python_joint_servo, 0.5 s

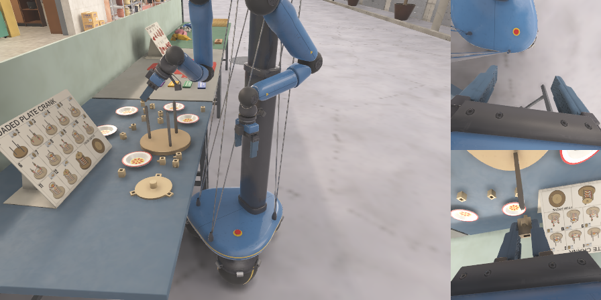R joints -38 -12 135 -39 -106 58, 390 -146 226, 51 -38 -78, 60 80 0, 22. L joints 0 -54 134 0 -80 0, 115 216 62, 0 0 -100, 0 100 0, 94. Torso joints 716. Base. Camera 776 1077 681, -47 -73 -50, -84 54 1
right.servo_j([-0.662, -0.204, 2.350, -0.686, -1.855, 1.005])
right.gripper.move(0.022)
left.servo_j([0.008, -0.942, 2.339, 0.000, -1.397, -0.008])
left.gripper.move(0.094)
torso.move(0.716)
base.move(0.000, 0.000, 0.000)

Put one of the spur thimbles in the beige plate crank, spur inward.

right.servo_j([-0.670, -0.243, 2.288, -0.673, -1.781, 1.075])
right.gripper.move(0.015)
left.servo_j([0.012, -0.942, 2.339, 0.001, -1.397, -0.012])
